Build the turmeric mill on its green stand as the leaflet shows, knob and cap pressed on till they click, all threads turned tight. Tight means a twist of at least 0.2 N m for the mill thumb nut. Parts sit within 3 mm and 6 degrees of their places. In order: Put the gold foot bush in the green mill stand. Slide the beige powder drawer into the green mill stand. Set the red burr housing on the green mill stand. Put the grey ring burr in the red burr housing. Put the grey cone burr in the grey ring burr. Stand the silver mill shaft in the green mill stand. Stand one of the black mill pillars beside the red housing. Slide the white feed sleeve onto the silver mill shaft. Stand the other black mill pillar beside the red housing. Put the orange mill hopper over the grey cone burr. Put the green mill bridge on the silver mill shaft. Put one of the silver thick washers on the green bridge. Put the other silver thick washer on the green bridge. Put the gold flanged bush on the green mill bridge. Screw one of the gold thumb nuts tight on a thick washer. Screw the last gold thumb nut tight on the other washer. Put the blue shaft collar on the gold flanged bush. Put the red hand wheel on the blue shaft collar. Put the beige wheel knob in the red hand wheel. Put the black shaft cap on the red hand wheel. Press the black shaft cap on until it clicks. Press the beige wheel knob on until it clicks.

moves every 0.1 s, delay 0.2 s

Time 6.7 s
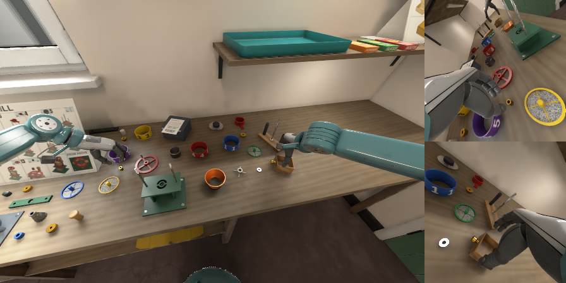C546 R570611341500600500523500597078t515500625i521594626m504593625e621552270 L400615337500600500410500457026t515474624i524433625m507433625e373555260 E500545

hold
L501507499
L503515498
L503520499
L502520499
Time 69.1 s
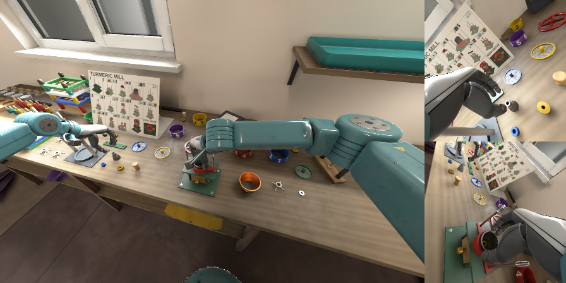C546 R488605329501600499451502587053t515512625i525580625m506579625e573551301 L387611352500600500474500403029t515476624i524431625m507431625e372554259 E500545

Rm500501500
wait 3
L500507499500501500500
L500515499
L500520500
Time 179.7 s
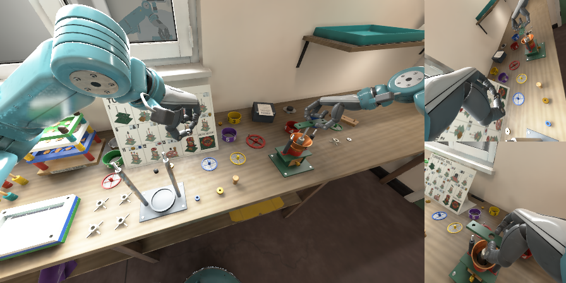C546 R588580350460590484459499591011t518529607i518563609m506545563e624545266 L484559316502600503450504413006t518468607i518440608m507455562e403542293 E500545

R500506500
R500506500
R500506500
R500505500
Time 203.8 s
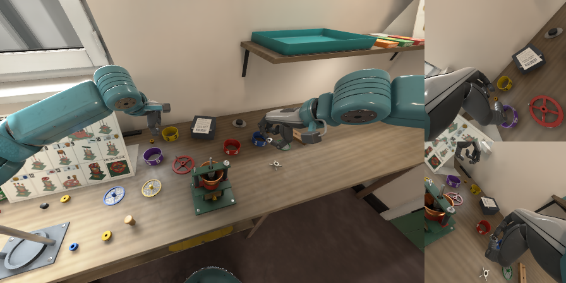C546 R540574325498600503450496587006t518531607i518560608m507545563e619520270 L446582349500600501520500402017t517476606i517431607m506456574e392552285 E500545

R494494497 L464519535500486500500e504502503
R498498499 L470520534500487500500
L478518531500488501500
L485516527500490501500
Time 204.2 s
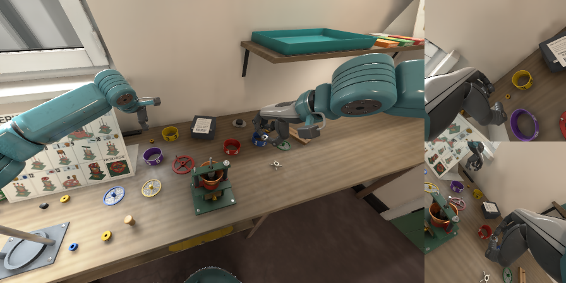C546 R537571323498600503448496586006t518531607i518560608m507545563e617518271 L432589362501600500538499407017t517476606i517431607m506456574e392553284 E500545

R500500500 L491512522501493500500
L495510516501495500500
L498505508
hold
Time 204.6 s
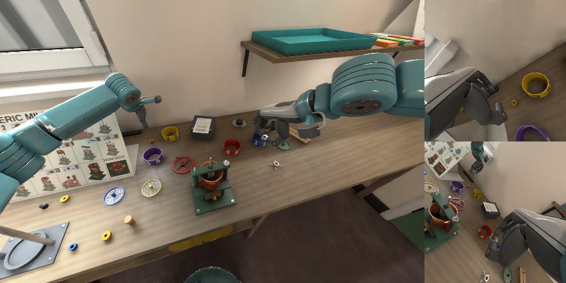C546 R537571323498600503449496586006t518531607i518560608m507545563e617518271 L425596372501600499550499414017t517476606i517431607m506456574e399554289 E500545

L500500500
hold
Rt500509494i502490496m500501499
Lt500501501i500499502m500500501
Lt501506509i500492511m499499512
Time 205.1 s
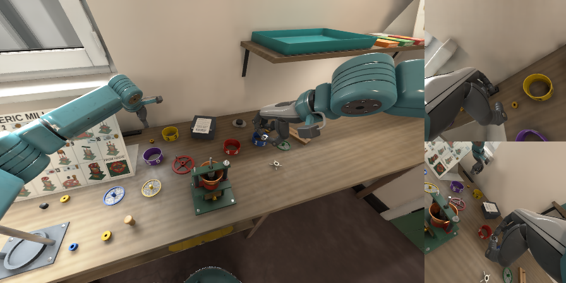C546 R537571323498600503448496586006t518531607i518560608m507545563e617518271 L425596373500600500551500414017t517476606i517431607m506456574e399555289 E500545

Lt502519516i501478517m498487534
Lt499530516i504469514m499457548
Lt498530508i506474506m501442539
Lt499519501i506486500m502455518
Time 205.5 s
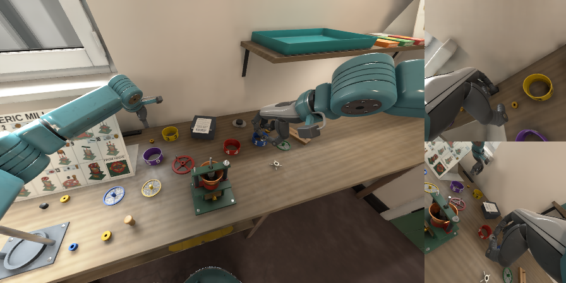C546 R537571323498600503448496586006t518532606i519561609m507546563e617518271 L425596373500600500551500414037t518487619i517415622m505453596e399555289 E500545

Lt498508499i504495499m502475502
Lt499503499m500488499
Rt501507496
Lm500496500
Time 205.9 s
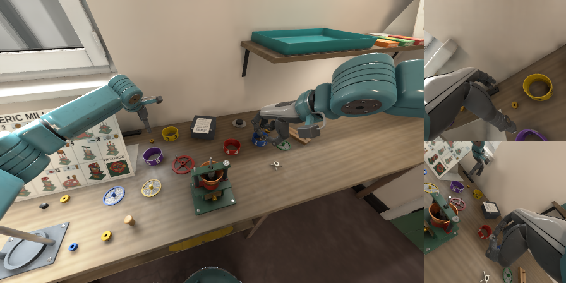C546 R537571323498600503448496586006t518533606i519561609m507546563e617518271 L425596373500600500551500414096t517511623i523395625m506401625e399555289 E500545

R495500499 L500501500t500493501i500508501m500509500
R485500496 L500502501t500487502i500514501m500512500
R473501493 L499504501t500485502i500514501m500512500
R463501491i501488493 L498505501i500511500m500512500
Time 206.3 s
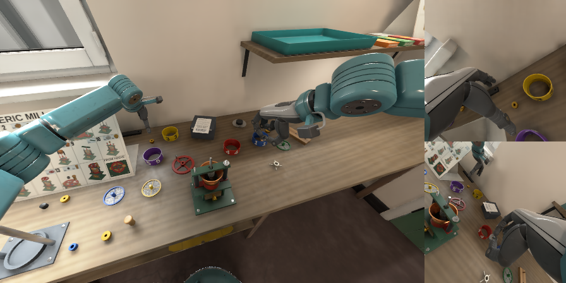C546 R536571323498600503449496586006t518533606i519561609m507546563e617518272 L425596373500600500551500414096t515511623i524396625m506395625e399555289 E500545

R455502489e466485527 L498505501i500511500m500512500
R449502487 L498505502i500511500m500512500
R446502486 L499506502t499511498i500511500m500512500
R445504486 L498507502t499513499i500512500m500512500
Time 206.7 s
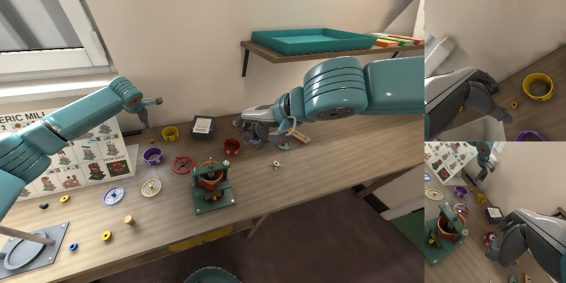C546 R519572319498600503449496586006t518532606i519561609m507546563e602512284 L425598374500600500551500414066t516495626i524415626m506414625e400556289 E500545

R447508487e447493523 L498507502t500503500i500499500m500499500
R452512488 L498507502t500490500i500499500m500498500
R461517490 L498507502t500497500i500504500m500504500
R471521493 L498508502t500496499i500506500m500505500
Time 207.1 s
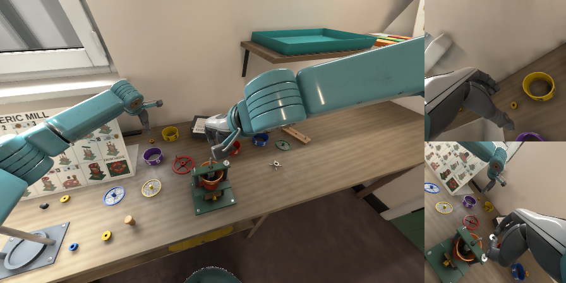C546 R500573314498600503449497586006t518532606i518561609m507546563e585510292 L424601374500600500551500414066t515506625i524425626m506424625e400556289 E500545

R482522495 L498509502500499500500t500494499i500506500m500505500
R491519497 L497509502m500504500
R497514499 L498508502t500491500
L498508502t500489500
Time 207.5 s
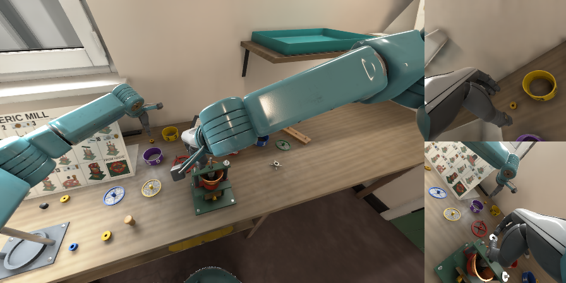C546 R486582310498600503449496586006t518532606i518561609m507546563e569514298 L423604375500600500551500414053t515495625i524428626m506426625e401558289 E500545

L498508502t500488500
L498508502t500488500
R500500500499500500500 L499507501t500495499i500504499m500503499
L499507501t500498500i500501500m500499500
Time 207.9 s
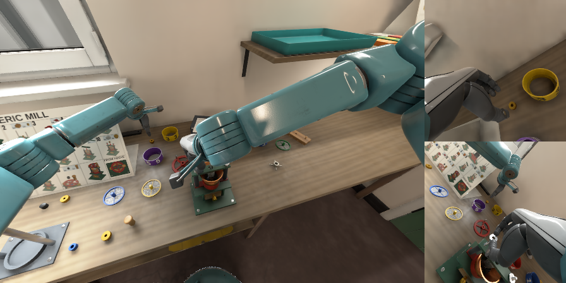C546 R486585310498600503449496586006t518532606i518561609m507546563e569516298 L422607376500600500552500414040t515485625i524429626m506429625e401559289 E500545

L499507501t500498500m500499500
L499506501i500498500
L499505501
L500505500
